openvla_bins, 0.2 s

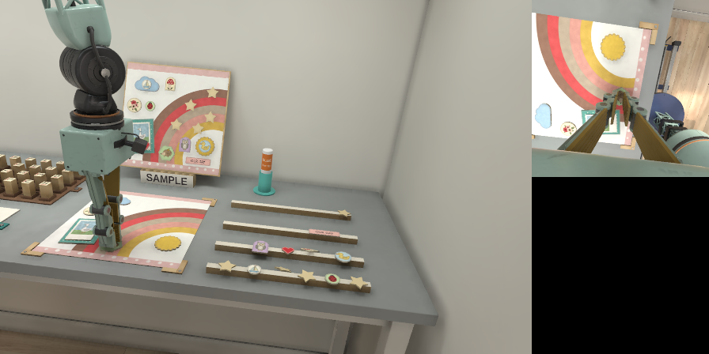R -330 121 755, -8 92 39, -9 38 -92, 13. Camera 464, 8 -92 -39

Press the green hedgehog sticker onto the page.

127 136 131 128 128 128 19
